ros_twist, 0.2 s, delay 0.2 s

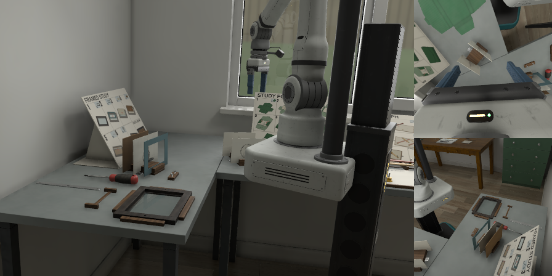R 311 -202 313, 0 0 -100, 0 100 0, 110. Base. Camera -292 1182 450, 50 -84 -22, -85 -52 5

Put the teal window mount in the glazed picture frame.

twist: {linear: {x: 0.087, y: 0.125, z: -0.049}, angular: {x: -0.18, y: -0.07, z: -0.48}}
gripper: {position: 0.097}
cmd_vel: {linear: {x: -0.002, y: 0.000}, angular: {z: 0.00}}
